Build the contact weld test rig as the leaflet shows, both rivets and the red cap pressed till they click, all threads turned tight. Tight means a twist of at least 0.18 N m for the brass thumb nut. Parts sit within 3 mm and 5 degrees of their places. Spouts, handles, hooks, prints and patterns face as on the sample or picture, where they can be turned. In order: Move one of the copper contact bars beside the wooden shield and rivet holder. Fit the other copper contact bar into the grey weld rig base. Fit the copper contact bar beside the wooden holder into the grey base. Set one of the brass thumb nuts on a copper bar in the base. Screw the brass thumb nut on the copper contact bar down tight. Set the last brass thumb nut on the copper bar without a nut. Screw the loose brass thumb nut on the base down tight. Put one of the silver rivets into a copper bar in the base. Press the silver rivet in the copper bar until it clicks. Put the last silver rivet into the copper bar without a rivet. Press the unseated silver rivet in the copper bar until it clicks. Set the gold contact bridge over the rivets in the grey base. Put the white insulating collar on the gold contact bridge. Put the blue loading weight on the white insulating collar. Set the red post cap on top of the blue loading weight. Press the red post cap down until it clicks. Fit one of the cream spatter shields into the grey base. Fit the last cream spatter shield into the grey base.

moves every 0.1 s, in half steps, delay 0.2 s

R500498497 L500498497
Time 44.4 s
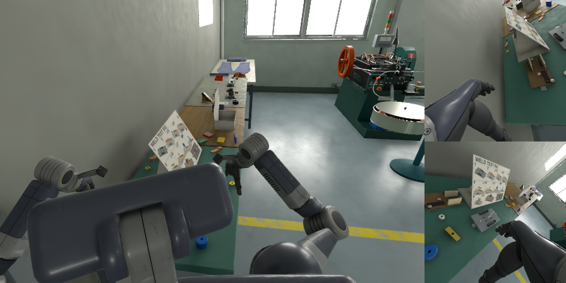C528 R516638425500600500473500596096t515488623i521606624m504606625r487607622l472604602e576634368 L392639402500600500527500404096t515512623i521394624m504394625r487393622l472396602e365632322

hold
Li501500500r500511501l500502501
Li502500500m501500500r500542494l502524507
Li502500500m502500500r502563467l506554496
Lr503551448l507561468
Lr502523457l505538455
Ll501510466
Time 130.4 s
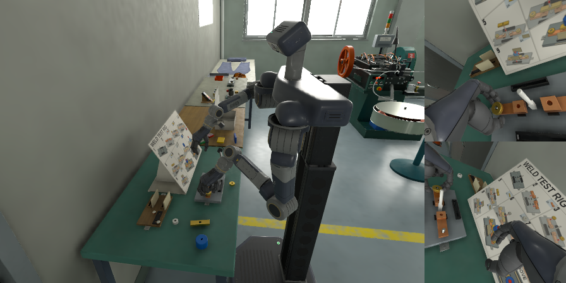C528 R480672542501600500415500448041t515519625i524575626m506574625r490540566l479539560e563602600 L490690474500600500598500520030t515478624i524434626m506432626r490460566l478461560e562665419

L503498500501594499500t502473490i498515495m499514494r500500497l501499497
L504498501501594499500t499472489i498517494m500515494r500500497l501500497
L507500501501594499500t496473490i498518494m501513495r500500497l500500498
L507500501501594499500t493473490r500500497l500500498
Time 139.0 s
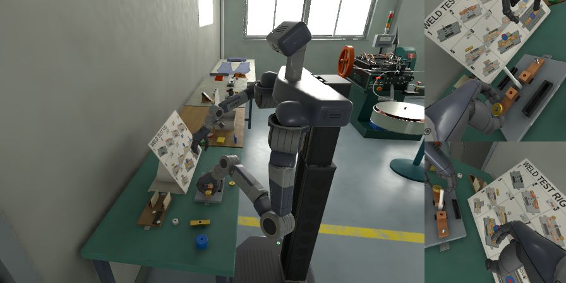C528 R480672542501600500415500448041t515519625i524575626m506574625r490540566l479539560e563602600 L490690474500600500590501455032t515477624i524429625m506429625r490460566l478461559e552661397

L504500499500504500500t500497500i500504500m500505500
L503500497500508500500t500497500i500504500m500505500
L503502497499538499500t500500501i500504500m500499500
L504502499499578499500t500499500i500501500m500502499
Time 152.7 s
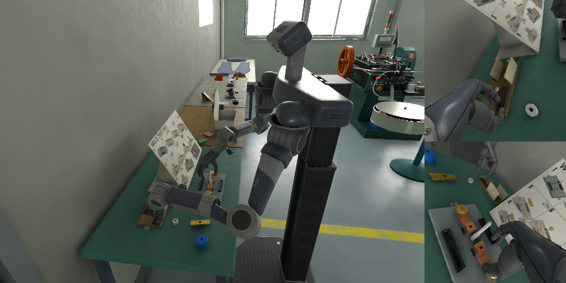C528 R489689507501600500407500463051t519511625i524576626m507576626r490540566l479539560e567648574 L437688433500600500559500420025t515473624i524433625m506433625r490460566l479461559e520636375

R506502545t492504499
R526502536t492499499
R538502521t493493500
R542500499t497488501
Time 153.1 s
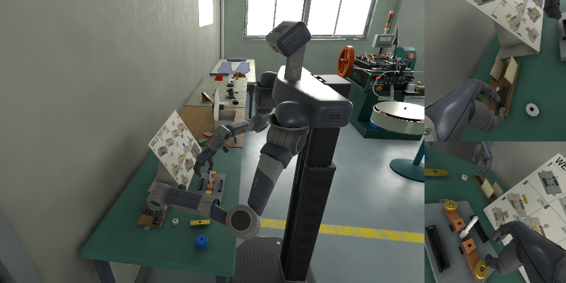C528 R486689513500600500407500464033t518528623i524576626m507576626r490540566l479539560e567646576 L437688433500600500559500420025t515473624i524433625m506433625r490460566l479461559e520636375

R539500483t501487502e513492507
R522500466t505490502e486500503
R501500462t506495501e470514490
R481500468t506499501
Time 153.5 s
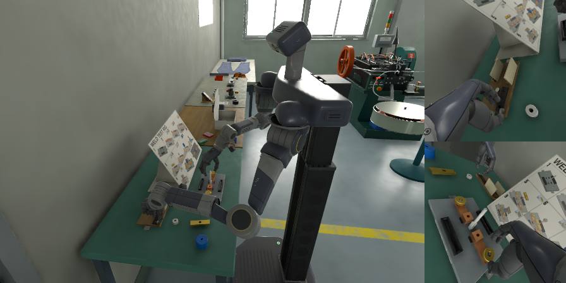C528 R494689513500600500407500463046t510516624i524576626m507576626r490540566l479539560e573643579 L438688433500600500559500420025t515473624i524433625m506433625r490460566l479461559e520636375

R469500481t505503500
R462500499t502508500
R463500517t499510500
R482500536t495509499
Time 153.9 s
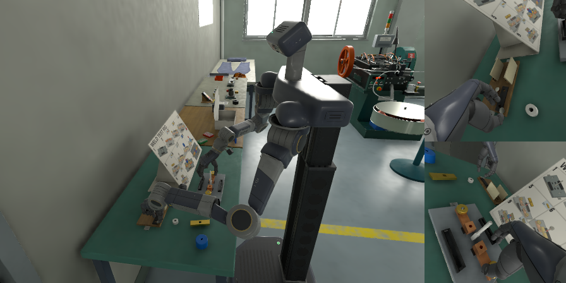C528 R489689507501600499407500463053t519509625i524576626m507576626r490540566l479539560e566647576 L437688433500600500559500420025t515473624i524433625m506433625r490460566l479461559e520636375

R503502548t492506499
R526502539t491500500
R538502524t493494501
R544502501t496489502
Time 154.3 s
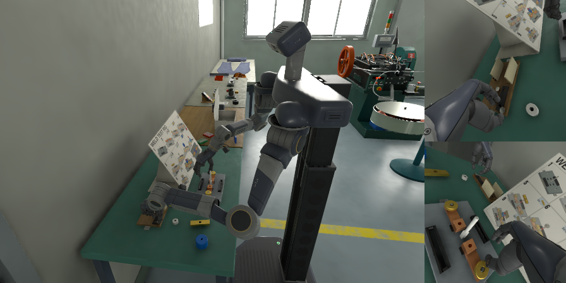C528 R486689513500600499407500464034t518528623i524576626m507576626r490540566l479539560e566645578 L437688433500600500559500420025t515473624i524433625m506433625r490460566l479461559e520636375

R541502484t500486502
R526502470t504481503
R508502460t510482503
R491504461t513483503
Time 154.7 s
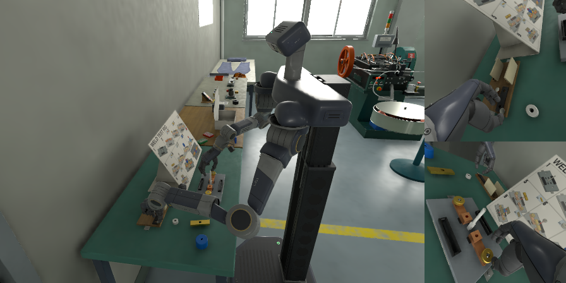C528 R492689514499600500407499464034t503527622i524576626m507576626r490540566l479539560e572642580 L437688433500600500559500420025t515473624i524433625m506433625r490460566l479461559e520636375

R481504468t519486503
R476504482t524492503e478522476
R473504499t528499503e487514485
R487504516t532507503
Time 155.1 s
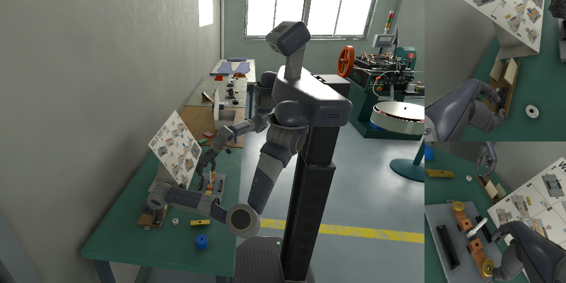C528 R488689509500600501407501463054t494507621i524576626m507576626r490540566l479539560e567647576 L437688434500600500559500420025t515473624i524433625m506433625r490460566l479461559e520636375

R509504525t532513501
R526506522t527517500
R537504508t521516499
R542502488t517512498
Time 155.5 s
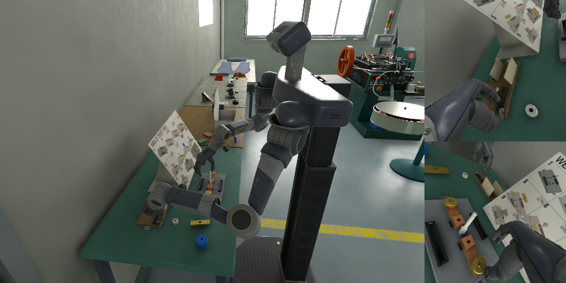C528 R486689515500600501407501463053t515508624i524576626m507576626r490540566l479539560e567646577 L437688433500600500559500420025t515473624i524433625m506433625r490460566l479461559e520636375

R545502474t515504499i500502500m500502500e518492507
R544502475t516498500e507478518
R542502482t519493501e505470524
Rt520488501e503484514
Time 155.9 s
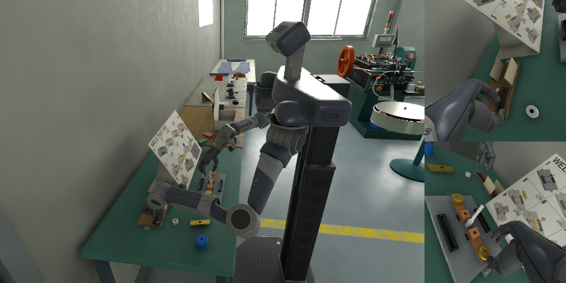C528 R493689516499600501407500463036t514527622i524577626m507577626r490540566l479539560e573642580 L437688434500600500559500420025t515473624i524433625m506433625r490460566l479461559e520636375

R513504487t516487501
Rt491495501
Rt487498501
Rt486500501
